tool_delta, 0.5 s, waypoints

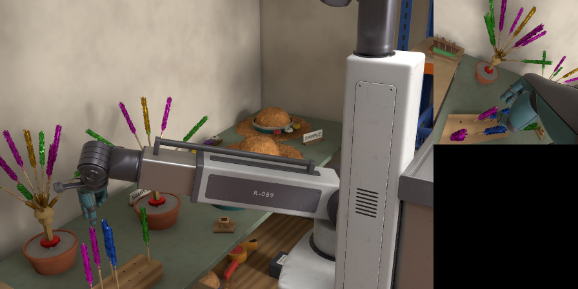R -355 658 1101, 0 100 0, -43 0 90, 24, tips 15 28 122, 23 67 123, 6 67 123, -8 31 78, -18 32 70. Base. Camera 1696, -2 40 92, 100 5 0

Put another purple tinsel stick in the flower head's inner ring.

R502502541500500500501t500500500i500500500m500500500r500500499l500500500
